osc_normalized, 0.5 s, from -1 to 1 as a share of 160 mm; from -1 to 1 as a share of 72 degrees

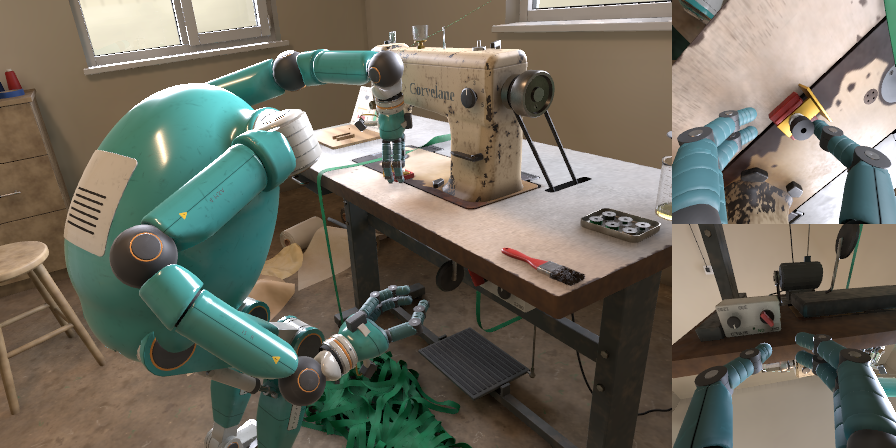R 94 -487 669, 97 -19 14, 19 98 0, 26, tips 0 -22 145, 12 21 147, -12 21 147. L 387 -254 792, 22 9 -97, 88 41 23, 60, tips 0 39 145, 12 -38 147, -12 -38 146. Base. Camera -509 -930 1150, 65 65 -40, 67 -73 -11

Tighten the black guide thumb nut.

[0.000, 0.000, 0.000, 0.000, 0.000, 0.000, 0.59, 0.000, 0.000, 0.000, 0.000, 0.000, 0.000, 0.000, 0.000, 0.000, -0.057, -0.142, 0.004, 0.000, 0.000, -0.003, 0.04, 0.000, 0.000, 0.000, 0.000, 0.000, 0.000, 0.000, 0.000, 0.000, 0.000, 0.000, 0.000]
